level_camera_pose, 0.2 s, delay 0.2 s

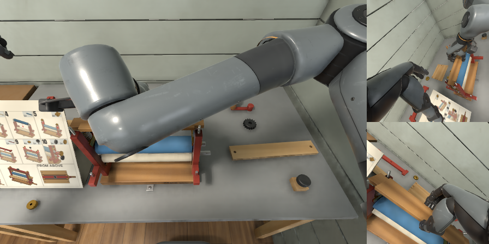R -119 329 280, 1 100 0, -3 0 100, 36, tips 15 17 123, 26 69 124, 6 70 124, -15 70 121. L -349 155 243, 1 100 1, -57 1 -82, 96, tips 17 13 122, 29 -106 123, 6 -107 125, -18 -107 121. Base. Head 0 50. Camera 600, 0 77 64, 100 0 0
R470582320501600500497500600036t500500500i500500500m500500500r500500500 L413539311501600501443501418096t500500500i500500500m500500500r500500500 B500500500 E500500

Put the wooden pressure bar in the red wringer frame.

R470584320501600500498500600021t503533491i498482495m500490496r500496499
